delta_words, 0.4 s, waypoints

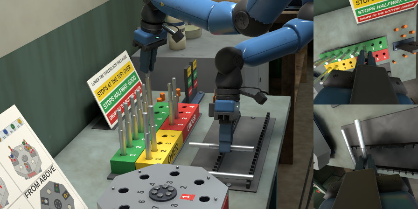R 131 621 1211, -11 93 -34, 28 36 89, 14. L -66 473 1479, -19 96 18, 68 0 73, 12. Base. Camera 681, -3 37 93, 100 8 0

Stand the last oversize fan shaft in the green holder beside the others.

R right 14 up 34 away 140 tipaway 6 tipright 2 close 14 L up 1 close 4 B500500500
